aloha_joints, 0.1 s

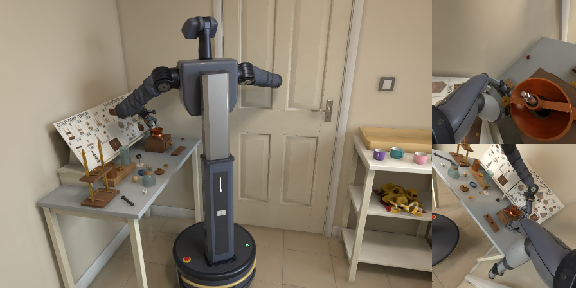R joints 61 60 -71 133 82 -58 -11, 360 -110 1047, 0 0 -100, 18 98 0, 96, tips 15 -12 123, 21 106 124, 4 106 125, -13 107 122, -28 104 102. L joints 40 44 -52 75 74 -47 -25, 592 261 865, -2 -1 -100, -76 65 1, 20, tips 7 -28 124, 31 -58 126, 12 -67 125, -10 -42 62, -21 -41 56. Torso joints 806. Base. Camera -1477 403 1541, 89 -26 -36, -29 -96 -3
[0.695, 0.766, -0.910, 1.316, 1.283, -0.815, -0.437, 0.21, 0.007, -0.028, 0.124, 0.031, -0.058, 0.126, 0.012, -0.067, 0.125, -0.010, -0.042, 0.062, -0.021, -0.041, 0.056, 1.058, 1.042, -1.240, 2.319, 1.424, -1.018, -0.198, 1.00, 0.015, -0.012, 0.123, 0.021, 0.106, 0.124, 0.004, 0.106, 0.125, -0.013, 0.107, 0.122, -0.028, 0.104, 0.102, 0.806, 0.000, 0.000, 0.000]

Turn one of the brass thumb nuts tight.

[0.695, 0.766, -0.910, 1.316, 1.283, -0.815, -0.436, 0.27, 0.015, -0.025, 0.124, 0.027, -0.065, 0.126, 0.004, -0.066, 0.125, -0.010, -0.042, 0.062, -0.021, -0.041, 0.056, 1.058, 1.042, -1.240, 2.320, 1.424, -1.017, -0.198, 1.00, 0.015, -0.012, 0.123, 0.021, 0.106, 0.124, 0.004, 0.106, 0.125, -0.013, 0.107, 0.122, -0.028, 0.104, 0.102, 0.806, 0.000, 0.000, 0.000]
